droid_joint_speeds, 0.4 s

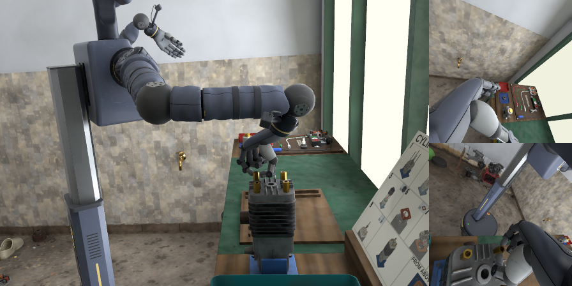R joints -54 72 56 78 106 -115 -132, 223 -610 244, 0 0 -100, -36 93 0, 9, tips 18 30 106, 18 64 108, 6 43 74, -10 41 66, -21 39 60. L joints 42 80 1 125 73 -91 122, 479 371 555, 64 -54 -54, -44 -84 32, 96, tips 15 12 123, 21 -106 124, 4 -106 125, -13 -107 122, -28 -104 102. Torso joints 861. Base. Camera -273 -1347 576, 45 86 -26, 88 -48 -7

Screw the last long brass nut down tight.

[0.00, 0.00, 0.00, -0.01, 0.00, 0.00, 0.00, 0.98, 0.000, 0.010, -0.001, 0.003, -0.012, 0.000, 0.000, 0.000, 0.000, 0.000, 0.000, 0.000, 0.000, 0.000, 0.000, 0.02, 0.00, -0.02, 0.00, 0.00, 0.00, 0.00, 0.00, 0.000, 0.000, 0.000, 0.000, 0.000, 0.000, 0.000, 0.000, 0.000, 0.000, 0.000, 0.000, 0.000, 0.000, 0.000, 0.000, 0.000, 0.000, 0.000]
